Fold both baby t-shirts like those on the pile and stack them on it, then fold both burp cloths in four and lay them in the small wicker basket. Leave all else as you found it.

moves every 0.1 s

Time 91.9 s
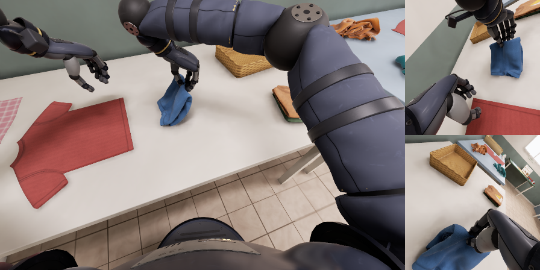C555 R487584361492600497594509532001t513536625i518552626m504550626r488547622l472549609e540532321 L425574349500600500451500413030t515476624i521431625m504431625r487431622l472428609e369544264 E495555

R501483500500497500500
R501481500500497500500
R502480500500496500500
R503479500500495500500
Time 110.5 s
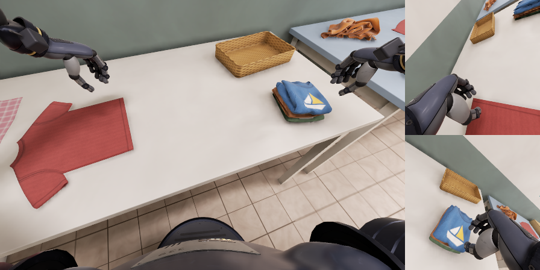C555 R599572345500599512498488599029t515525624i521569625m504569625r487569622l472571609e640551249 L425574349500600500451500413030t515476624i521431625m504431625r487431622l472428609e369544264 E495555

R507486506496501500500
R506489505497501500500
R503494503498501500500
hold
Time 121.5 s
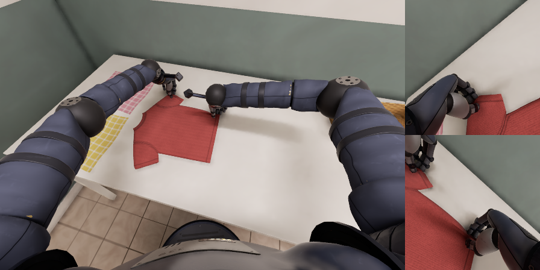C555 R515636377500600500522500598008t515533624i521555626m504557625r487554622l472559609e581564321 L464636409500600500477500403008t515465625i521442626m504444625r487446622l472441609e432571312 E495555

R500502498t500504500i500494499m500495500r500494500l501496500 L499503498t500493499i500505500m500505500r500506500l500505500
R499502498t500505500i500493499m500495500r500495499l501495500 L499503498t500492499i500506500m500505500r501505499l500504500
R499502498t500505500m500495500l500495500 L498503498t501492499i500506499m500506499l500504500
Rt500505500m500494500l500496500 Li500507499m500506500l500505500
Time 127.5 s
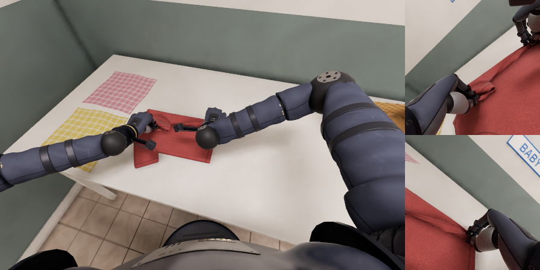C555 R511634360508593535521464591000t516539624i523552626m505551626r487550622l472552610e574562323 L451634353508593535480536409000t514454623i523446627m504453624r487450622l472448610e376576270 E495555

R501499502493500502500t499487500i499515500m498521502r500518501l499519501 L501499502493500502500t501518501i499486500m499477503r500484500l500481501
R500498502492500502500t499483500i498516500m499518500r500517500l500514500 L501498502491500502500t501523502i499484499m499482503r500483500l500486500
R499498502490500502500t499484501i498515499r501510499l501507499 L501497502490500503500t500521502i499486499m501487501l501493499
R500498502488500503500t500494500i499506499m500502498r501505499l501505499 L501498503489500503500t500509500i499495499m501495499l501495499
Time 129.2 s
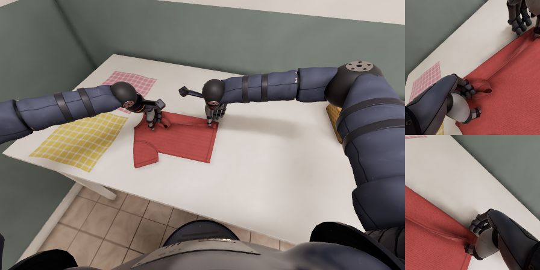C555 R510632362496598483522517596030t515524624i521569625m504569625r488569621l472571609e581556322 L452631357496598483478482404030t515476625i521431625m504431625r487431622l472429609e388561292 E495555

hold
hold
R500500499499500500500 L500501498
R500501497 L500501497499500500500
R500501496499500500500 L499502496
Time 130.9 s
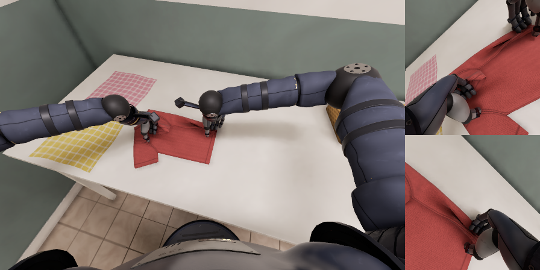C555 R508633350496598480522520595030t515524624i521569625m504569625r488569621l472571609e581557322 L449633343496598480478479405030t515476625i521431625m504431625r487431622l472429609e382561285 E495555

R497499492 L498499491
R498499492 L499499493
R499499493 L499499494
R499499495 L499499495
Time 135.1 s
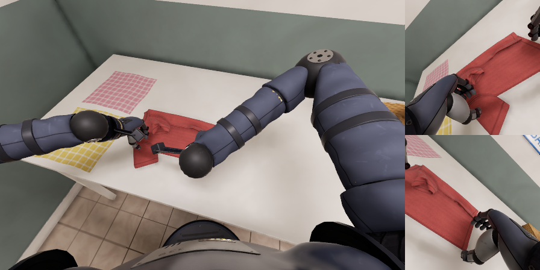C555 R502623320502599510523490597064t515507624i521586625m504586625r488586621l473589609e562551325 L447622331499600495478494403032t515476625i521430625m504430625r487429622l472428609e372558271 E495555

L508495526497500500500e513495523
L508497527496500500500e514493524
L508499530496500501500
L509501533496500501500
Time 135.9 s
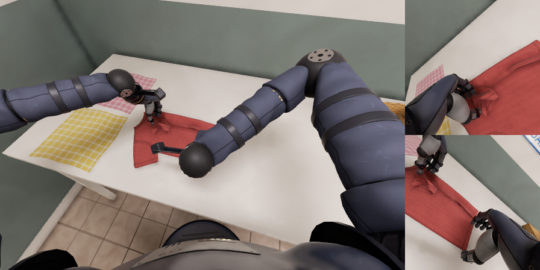C555 R502623320502599510523490597064t515507624i521586625m504586625r488586621l473589609e562551325 L455623359496598481478481404032t515476625i521430625m504430625r487429622l472427609e389557293 E495555

L504510516
L502512507
L501513502
L500513500e502503501
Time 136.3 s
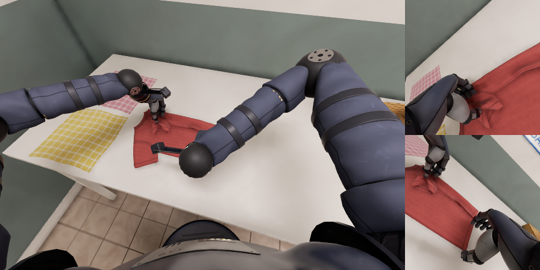C555 R502623320502599510523490597064t515507624i521586625m504586625r488586621l473589609e562551325 L456628363496598479478479405032t515476625i521430625m504430625r487429622l472427609e394560297 E495555

L499510496
L498506492
L497504487
L497503484
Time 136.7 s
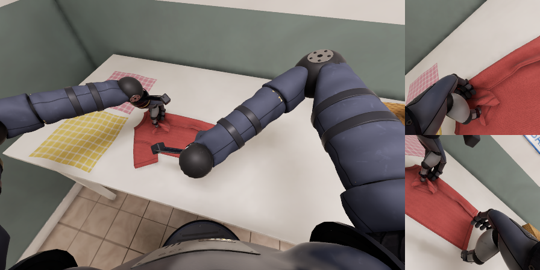C555 R502623320502599510523490597064t515507624i521586625m504586625r488586621l473589609e562551325 L455632360496598480478479405032t515476625i521430625m504430625r487429622l472427609e392561295 E495555

L497503484
L498503485
L498502486
L498501486
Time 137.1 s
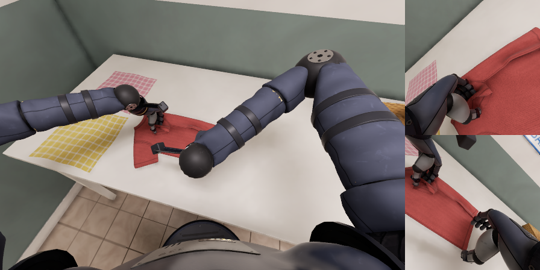C555 R502623320502600510523490597064t515507624i521586625m504586625r488586621l473589609e562551325 L454633353496598480478480405032t515476625i521430625m504430625r487429622l472427609e388561292 E495555

L498501487
L497501488
L498500489
L498500490
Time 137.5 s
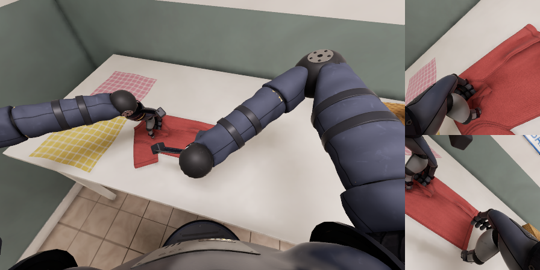C555 R502623320502599510523490597064t515507624i521586625m504586625r488586621l473589609e562551325 L453633348496598480478480405032t515476625i521430625m504430625r487429622l472427609e385561289 E495555

L498499490
L498499491
L499499493
L499500494e498497498
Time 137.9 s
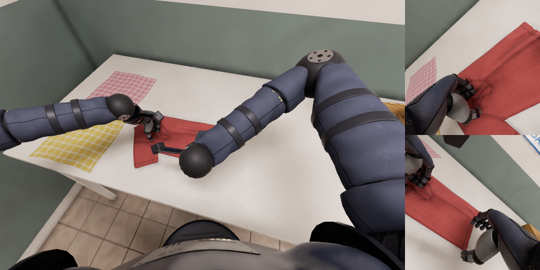C555 R502623320502599510523490597064t515507624i521586625m504586625r488586621l473589609e562551325 L452633344496598480478480405032t515476625i521430625m504430625r487429622l472427609e383561287 E495555

L499500494e498497498
L499499495e498498498
hold
hold
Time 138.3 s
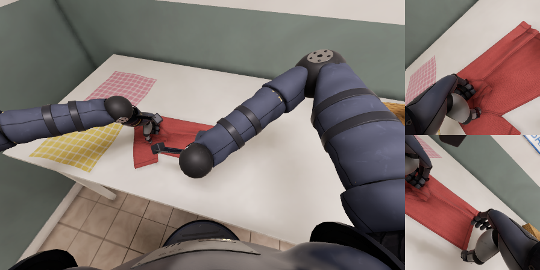C555 R502623320502599510523490597064t515507624i521586625m504586625r488586621l473589609e562551325 L452633342496598480478479405032t515476625i521430625m504430625r487429622l472427609e383560286 E495555

hold
L498497497501500500500
L496494492502500500500
L495492489503500500500
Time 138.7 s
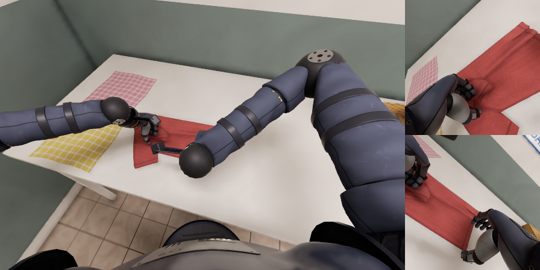C555 R502623320502600510523490597064t515507624i521586625m504586625r488586621l473589609e562551325 L451631340496598482478481404032t515476625i521430625m504430625r487429622l472427609e381560284 E495555

L494491487504500499500
L493491484504500499500
L493493482504500499500
L493495480505500499500
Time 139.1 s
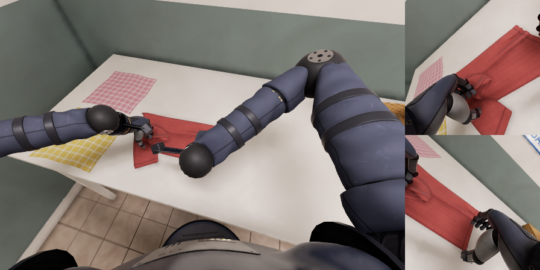C555 R502623320502600510523490597064t515507624i521586625m504586625r488586621l473589609e562551325 L448628333497599489478489403032t515476625i521430625m504430625r487429622l472427609e376559276 E495555

L493497479505500498500
L492499478505500499500
L493502478505500499500
L494503479504500499500
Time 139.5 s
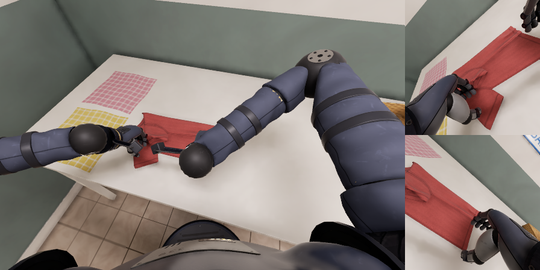C555 R502623320502600510523490597064t515507624i521586625m504586625r488586621l473589609e562551325 L445628324499600497478497403032t515476625i521430625m504430625r487429622l472427609e370560266 E495555

L494504480504500499500
L495506482503500499500
L496507484503500499500
L497506487
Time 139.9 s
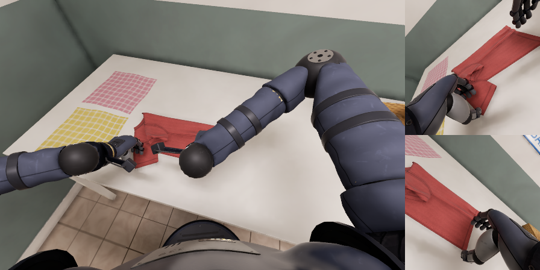C555 R502623320502599510523490597064t515507624i521586625m504586625r488586621l473589609e562551325 L443630316501600502478502402032t515476625i521430625m504430625r487429622l472427609e367561257 E495555

L498505490501500500500
L499503494501500500500
hold
hold
hold
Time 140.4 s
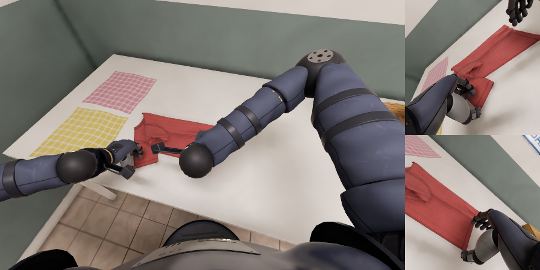C555 R502623320502599510523490597064t515507624i521586625m504586625r488586621l473589609e562551325 L442631314501600503478503402032t515476625i521430625m504430625r487429622l472427609e366561254 E495555

R501500504501500500500 L501497506501501500500
R501500508 L502495512502500499500
R502500512501500500500 L504495516502500499500e503496512
R502500514502500499500 L504494519502500500500e503496514
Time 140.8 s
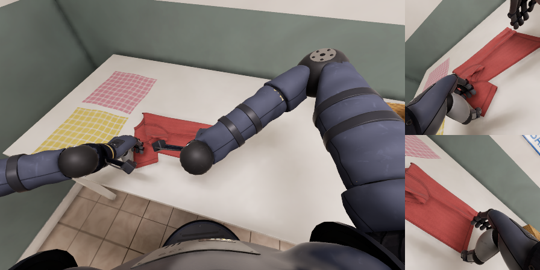C555 R502624323502599511523489597064t515507624i521586625m504586625r488586621l473589609e563551325 L443630319502600505478506403032t515476625i521430625m504430625r487429622l472427609e367561257 E495555

R502500516 L505493522503500500500
R502500517502500500500 L505493523504500499500
R503499519502500500500 L505493525504500499500
R503500520502500500500 L506493527504500499500
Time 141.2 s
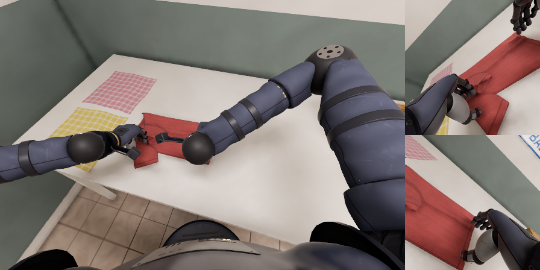C555 R503624331503599514522486596064t515507624i521586625m504586625r488586621l473589609e566549325 L445627329502599510478511403032t515476625i521430625m504430625r487429622l472427609e369561263 E495555

R503500522503500499500 L507495529505500499500
R503500523 L506496530506500499500
R503500525502500500500 L506499531506500499500
R504501526503500500500 L507500533506500498500e511503519
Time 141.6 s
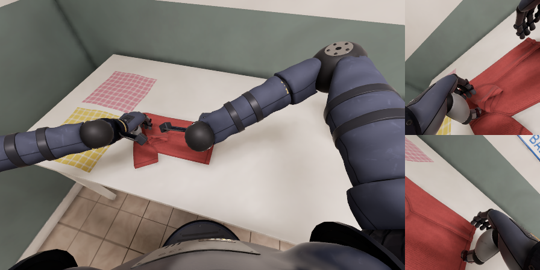C555 R505624341504598517522483596064t515507624i521586625m504586625r488586621l473589609e569547325 L448625343504598518478519404032t515476625i521430625m504430625r487429622l472427609e373563270 E495555

R504503527503500500500 L508502535506500498500
R504504528503500500500 L507502535507500499500
R503504526 L506503531506500499500
R503504521502500499500 L505504526505500499500
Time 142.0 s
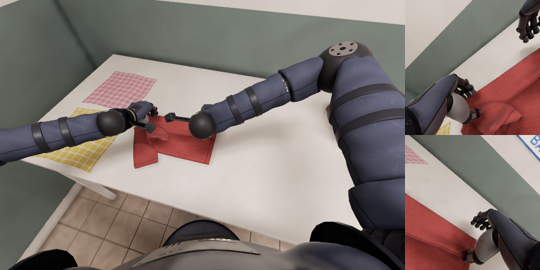C555 R506625353504598520522479595064t515507624i521586625m504586625r488586621l473589609e570547324 L451626358506596527478527406032t515477625i521430625m504430625r487429622l472427609e378566278 E495555

R502504514 L504504517
R501505507 L503504510502500499500
R501506503 L501505505
R500507501 L500506502
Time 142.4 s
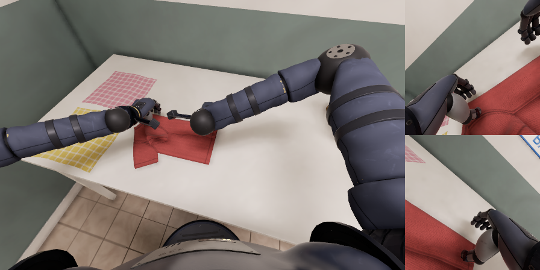C555 R507628358505597522522478595064t515507624i521586625m504586625r488586621l473589609e570549324 L453628364507595530478531407032t515477625i521430625m504430625r487429622l472427609e381569281 E495555

R500507501 L501507501
R500507501 L500507501
R500507501 L500507501
R500507500 L500507500
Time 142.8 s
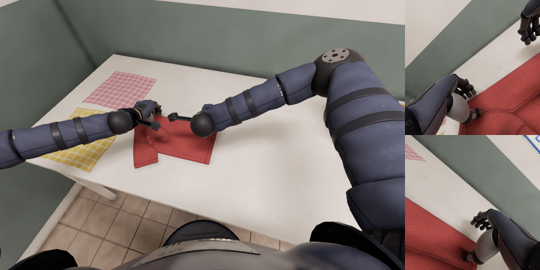C555 R507631358505597522522478595064t515507624i521586625m504586625r488586621l473589609e569551324 L453631365507595530478531407032t515477625i521430625m504430625r487429622l472427609e381570281 E495555

R500506500 L500506500
R500504500 L500504500
hold
hold
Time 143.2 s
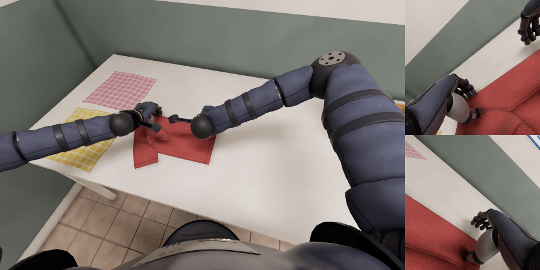C555 R507633358505597522522478595064t515507624i521586625m504586625r488586621l473589609e569552324 L453633365507595530478531407032t515476625i521430625m504430625r487429622l472427609e382572281 E495555

hold
R501500501 L500501501
R501500502 L501501503
R501500504 L501500504
R501500505 L501499505
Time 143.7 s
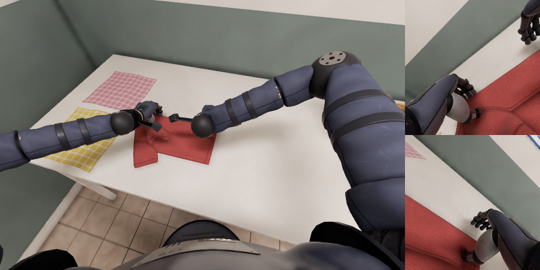C555 R507633360505597522522478595064t515507624i521586625m504586625r488586621l473589609e569552324 L453633366507595530478531407032t515477625i521430625m504430625r487429622l472427609e382572282 E495555

R501500505 L502500507e504497506
R501500505 L502500507
R502500506 L502500508t500500499
R502500507 L502500508
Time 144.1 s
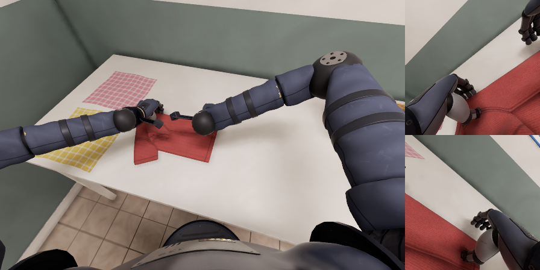C555 R508633362505597522522478595064t515507624i521586625m504586625r488586621l473589609e570552324 L454634370507595530478531407032t515477624i521430625m504430625r487429622l472427609e384571284 E495555

R502500507 L502500508
R501500506 L502500508
R501500506 L502500508t499500500
R502500506 L502500507
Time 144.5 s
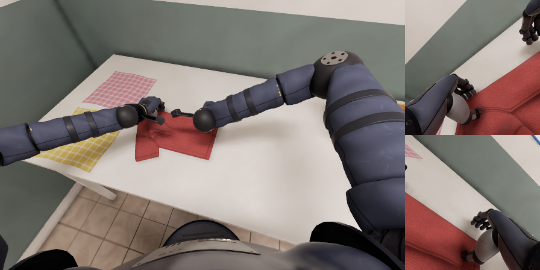C555 R508633365505597522522478595064t515507624i521586625m504586625r488586621l473589609e570552324 L455634373507595530478531407032t515477624i521430625m504430625r487429622l472427609e386571287 E495555

R502500505 L501500506
R501500505 L501500506t500500501
R501500504 L501499504
R501500503 L501499503
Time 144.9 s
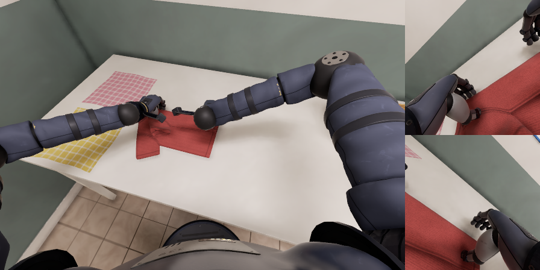C555 R509633367505597522522478595064t515507624i521586625m504586625r488586621l473589609e570551324 L455633375507595530478531407033t514477625i521430625m504430625r487429622l472427609e387571288 E495555

L500500502
hold
hold
R500498499t500506500i500495500m500496500r500496500l500496500 L500498500499499500500i500501500
R500497499499500500500t500514500i500487500m500488500r500488500l500488500 L501495500498499501500t501499500
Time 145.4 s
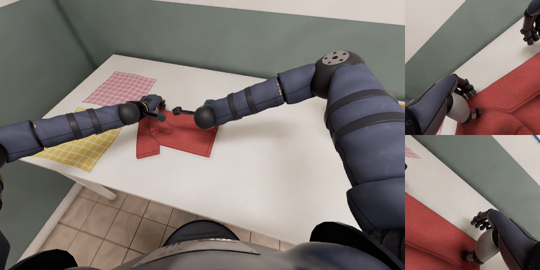C555 R509633367505597522522478595062t515508624i521585625m504585625r488586622l473587609e571551324 L455633376507595529479530407033t515477625i521430625m504430625r487429622l472427609e388571288 E495555

R500496499i500487500m500488500r500488500 L502492499497500501500
R500496499499500501500t500511500i500488500m500488500r500488500l499490500 L501491498496501501500
R500495498498500501500t500509500i500496500m500490500r500495500l499491500 L500490498495500501500
R500495497t500503500i500496500m500496500r500495500l500496500 L501490497495500501500
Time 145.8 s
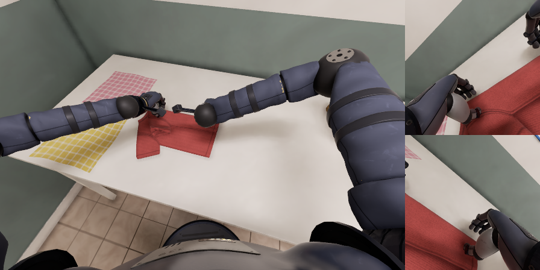C555 R509631366504598520522480595032t515523624i521570625m504570625r488571622l472573610e572550324 L455630375506597524479524405031t515476625i521431625m504430625r487429622l472427609e388566290 E495555

R500496496498500500500t500502500i500496500m500496500r500496500l500496500 L501492496495500501500e501485505
R500497495497500501500i500499500m500499500r500493500l500495500 L500494494494500501500
R499498493t501511497i500495499m500496499 L499496491494500502500
R499499491498500500500t500502500i500499500m500499500r500499500l501500500 L499499487495500502500
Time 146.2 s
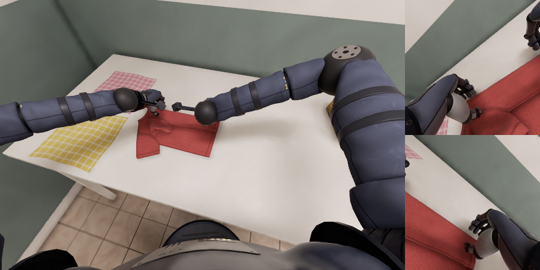C555 R509629364503599517522483596025t515527624i521567625m504566625r488565622l472567609e573549324 L455626372504599515478516404031t515476625i521431625m504430625r487429622l472427609e388561291 E495555

R498500488497500500500t501510498i500494499m500497499r500502500l500502500 L498500481495500501500
R498501486497500501500t499497502i500501501m500501501l500502500 L497500477495500501500
R498501485498500501500t500503500i500498500m500499500 L497499475496500501500
R498501485498500500500t499495501i500502501m500502501 L498499476496500501500
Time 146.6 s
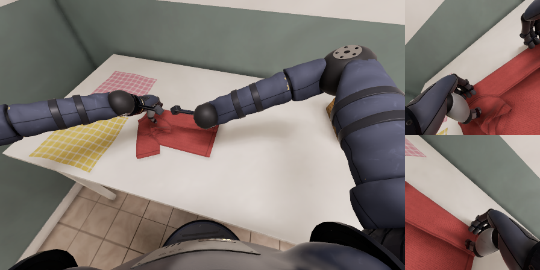C555 R508630358503599513522487597020t515531624i521565625m504565625r488567622l472569609e573549324 L454627362502600509478509403031t515476625i521431625m504430625r487429622l472427609e384559288 E495555

R498501488498500500500m500501500 L498500480496500501500
R498502491498500500500 L498501484496500501500
R499503495 L499501491497500500500
R499503498499500501500 L500502497498500500500
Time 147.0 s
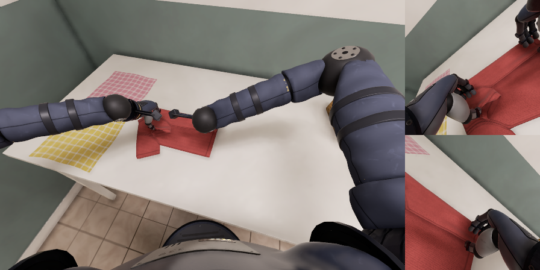C555 R507631354503599511523489597023t515528624i521566626m504566625r488567622l472569609e573549324 L453627355501600504478504403031t515476625i521431625m504430625r487429622l472427609e382559286 E495555

R500504499 L500505499498500501500
R500505500499500500500 L500507499498500501500e502497503
R500506500 L500509499
R500506499 L500509500499500500500
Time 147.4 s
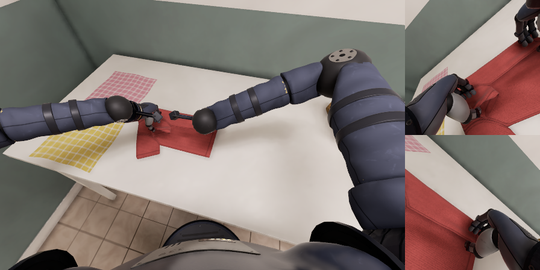C555 R507633354502600509523491597023t515528624i521566626m504566625r488567622l472569609e572551324 L453630354500600501478501402031t515476625i521431625m504430625r487429622l472427609e383559287 E495555

R500506499 L500509500
R500505500499500500500 L500508500
R500504500 L500507500
R500503500 L500506500499500500500
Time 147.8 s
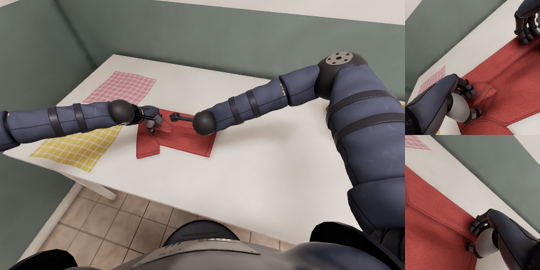C555 R507635353502600508523491597023t515528624i521566626m504566625r488567622l472569609e572552324 L453634354500600500478500402031t515476625i521431625m504430625r487429622l472427609e384561287 E495555

hold
hold
hold
Lt500494500i500505500m500505500r500506500l500505500
Rt500499500
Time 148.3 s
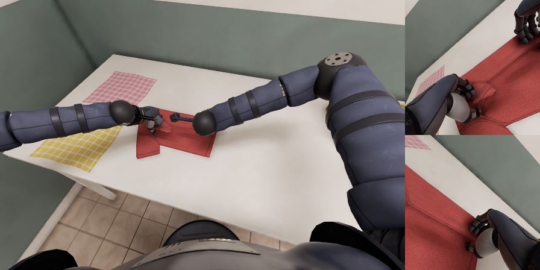C555 R507635354502600508523491597023t515528624i521566626m504566625r488567622l472569609e572552324 L453634354500600500478500402026t515473625i521433625m504432625r487432622l472430609e384561287 E495555

Lt500494500i500505500m500505500r500506500l500505500
Lt500495500i500505500m500505500r500506500l500505500
Lt499495500i500505500m500505500r500506500l500505500
Rt501499501 Lt499495500i500505500m500505500r500506500l500505500
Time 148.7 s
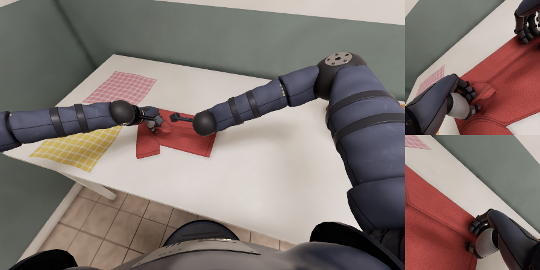C555 R507635354502600508523491597024t515528624i521566626m504566625r488567622l472569609e572552324 L453634354500600500478500402013t515467625i521439625m504439625r487440622l472436609e384561287 E495555

Lt500494500i500505500m500505500r500506500l500505500
Lt500494500i500505500m500505500r500506500l500505500
Lt500494500i500505500m500505500r500506500l500505500
Lt500494500i500506500m500505500r500506500l500505500
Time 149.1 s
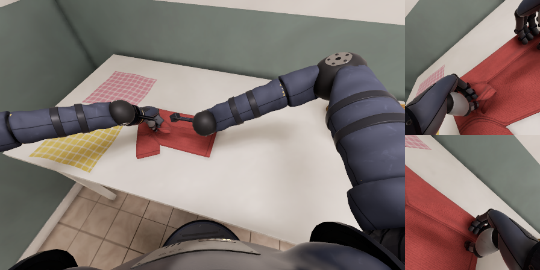C555 R507635354502600508523492597023t515528625i521566626m504566625r488567622l472569609e572552324 L453634354500600500478500402001t515460625i521445626m504445625r487447622l472443609e384561287 E495555

R500501500 Lt500493500i500506500m500505500r500506500l500505500
Rt500498500 Lt500493499i500507499m500505500r500505499l501505500
Li500508498m500506500l501506500
Lt500492498i499506498m500502499
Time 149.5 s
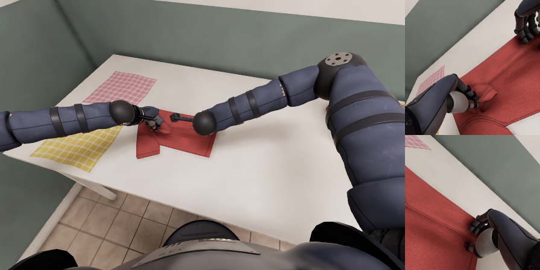C555 R507635354502600508523492597024t515528624i521566626m504566625r488567622l472569609e572552324 L453634354500600500478500402000t515461626i522447626m504449627r487453621l473449609e384561287 E495555

Lt501485496i499508497m500503498
Lt502478493i498512496m501504497
Lt502475491i498515495m501506497
hold
